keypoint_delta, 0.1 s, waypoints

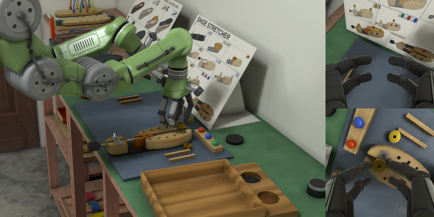R 54 746 1490, 0 100 0, -60 0 -80, 36, tips 18 -26 146, 18 26 147, -18 26 147, -18 -25 147. L -5 678 1690, 44 75 49, 75 0 -66, 28, tips 18 22 130, 18 -21 130, -18 -22 131, -18 22 131. Base. Camera 816, 1 43 90, 100 -2 0

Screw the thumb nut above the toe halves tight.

R496501492474500505527499493t500499500i500500499m500500500r500500500 L500500500504500496497500502t500500500i500500500m500500500r500500500 B500500500
